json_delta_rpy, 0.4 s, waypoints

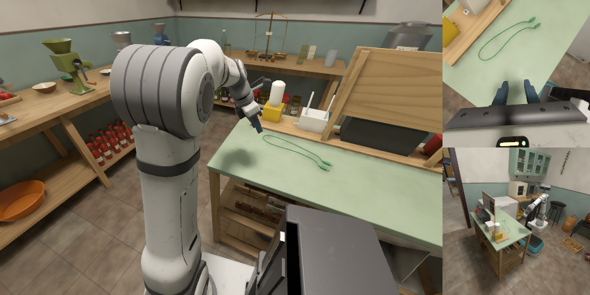R -41 -510 1000, -42 -17 -89, -50 86 7, 33. Base. Head -75 40. Camera -54 68 1369, 20 -74 -64, -97 -26 0

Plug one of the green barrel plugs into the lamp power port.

{"arm": {"position": {"x": -112.8, "y": -26.7, "z": -34.3}, "rotation": {"roll": -1.3, "pitch": 6.1, "yaw": -24.3}}, "base": {"forward": 0.1, "left": 0.0, "turn_left": 0.0}, "head": {"pan": 0.2, "tilt": 0.0}}
